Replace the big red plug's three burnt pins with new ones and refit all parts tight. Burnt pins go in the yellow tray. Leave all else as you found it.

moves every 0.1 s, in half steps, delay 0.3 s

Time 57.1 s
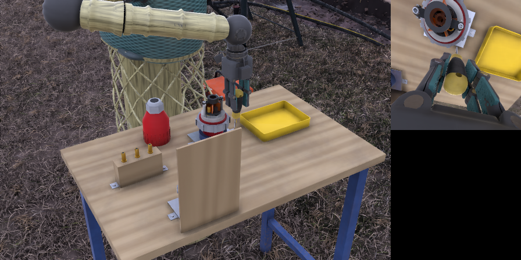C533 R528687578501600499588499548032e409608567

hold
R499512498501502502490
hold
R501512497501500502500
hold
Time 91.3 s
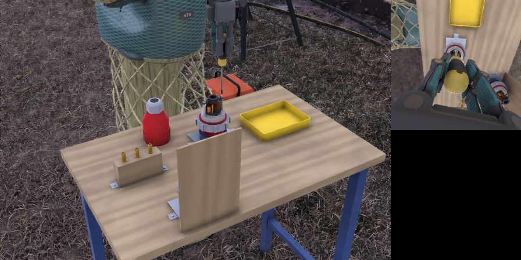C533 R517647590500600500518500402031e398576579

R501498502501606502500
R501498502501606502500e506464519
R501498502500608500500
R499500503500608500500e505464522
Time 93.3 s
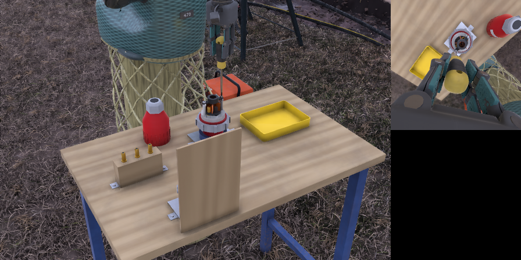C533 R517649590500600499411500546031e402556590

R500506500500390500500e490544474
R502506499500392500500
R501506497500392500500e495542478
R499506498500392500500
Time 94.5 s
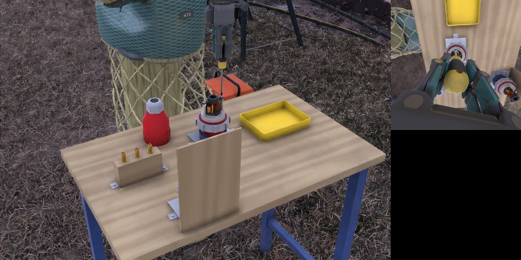C533 R517649590499600500525500403031e398577579

R502506499499396498500e500530489
R500506500499396498500
R500506500499396498500e500530489
R502506499499396498500
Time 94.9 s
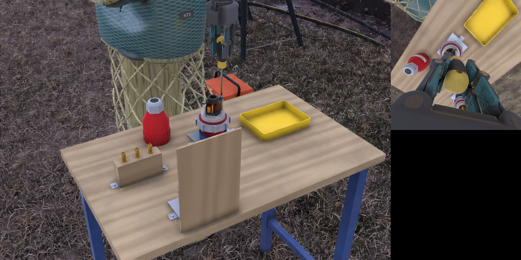C533 R518649590499600500590501457031e398584576

R502506499499396498500e498530490
R502504499499396498500
R500504500499408498500e497524493
R500506500499448498500
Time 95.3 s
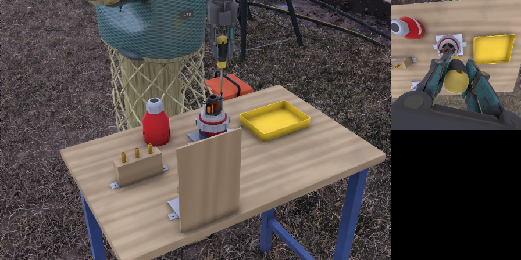C533 R518649590500600500595500533031e398589574

R500506500499482498500
hold
hold
R503494501
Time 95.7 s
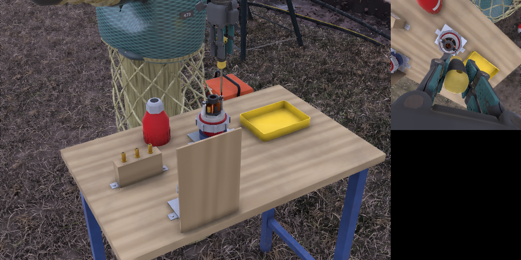C533 R518649590500600500567500575031e398592573

R503486501500508500500
R503484501500544500500e500486504
R501490502500582500500e501482506
R500496500500598500500e497478508
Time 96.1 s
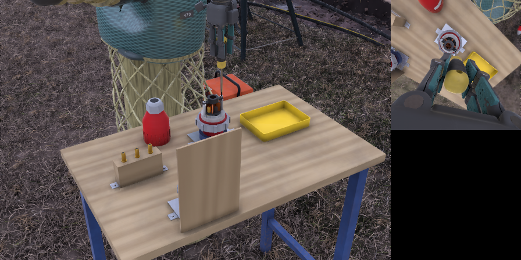C533 R518648590500600500566500575031e398591573

R500498500501602502500
R500498500501602502500e500476509
R502498499500602500500
R500500500500602500500e498476510
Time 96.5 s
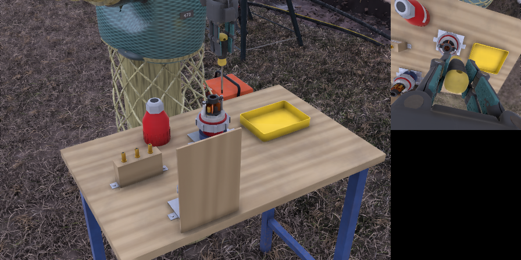C533 R518647590500600500597500525031e398586575

R500496500500602500500
R501498502500602500500e500476509
R501498502500604500500
R500500500501604502500e500474511
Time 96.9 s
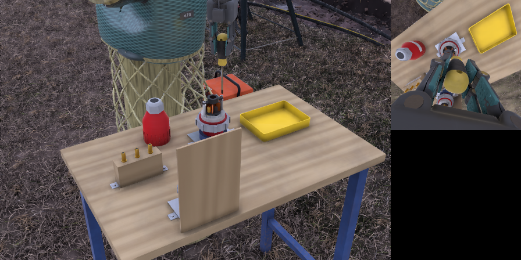C533 R518647590500600500586500450031e398581577

R498498501503602501500
R498500501500602500500e499472513
R501498502500602500500
R501498502500602500500e505470515
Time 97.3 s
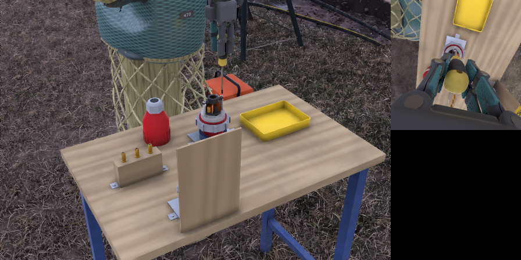C533 R518647589500600500535500406031e398576579

R501498502501604502500
R499500503501606502500e506466517
R501498502500608500500
R501498502500608500500e505464520
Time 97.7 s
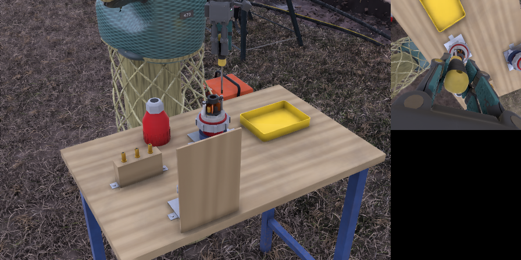C533 R517647590500600500460500409031e398570582

R501498502500608500500
R501500502500606500500e509460525
R501498502500606500500e510460526
R501498502500608500500e512458527
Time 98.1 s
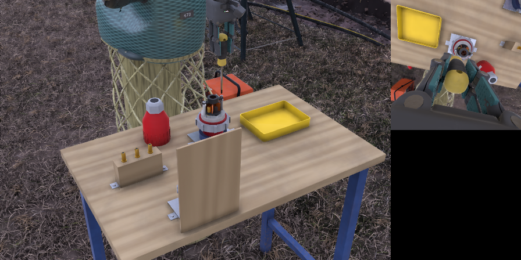C533 R517647590500600500403500476031e400559588

R501498502501594502500
R501498502500554500500
hold
hold
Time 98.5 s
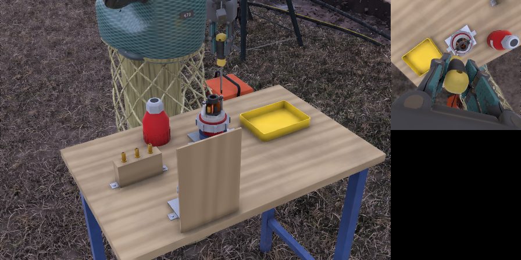C533 R517647590500600500415500553031e403550594

hold
R500500500
hold
R501502502
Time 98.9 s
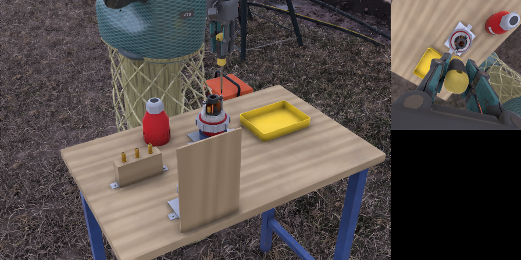C533 R517647590500600500424500565031e404549595

R501508502
R501514502
R502516499e503512492
R500510500500470500500e494524483
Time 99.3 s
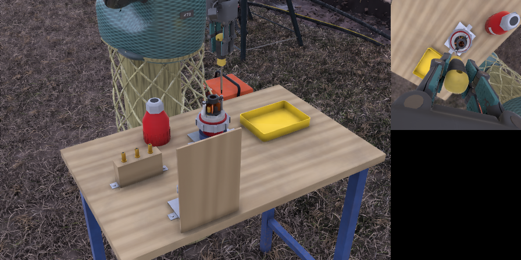C533 R517647590500600500424500565031e404549595

R500506500502426499500e486538474
R500506500502400499500e484546470
R500506500502392499500
R500506500500392500500e484548470
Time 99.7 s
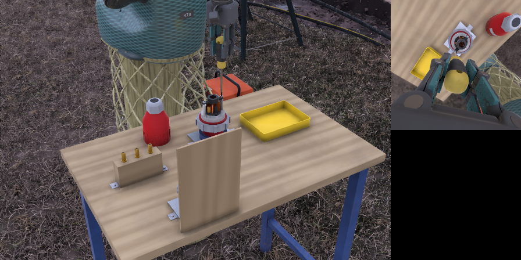C533 R517649590500600499414500552031e403553591

R500506500500392500500
R499506498502392499500e489544476
R499506498502392499500e489544476
R500506500500392500500
